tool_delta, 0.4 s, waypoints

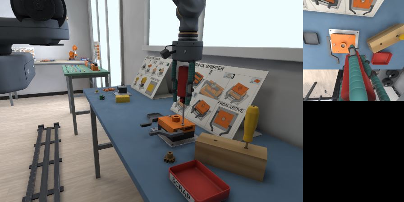R 120 182 646, 1 100 2, 95 0 -30, 48. Base. Camera 1199, 0 29 96, 100 -2 0

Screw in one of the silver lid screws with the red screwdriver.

R500500507501500500486 B500500500
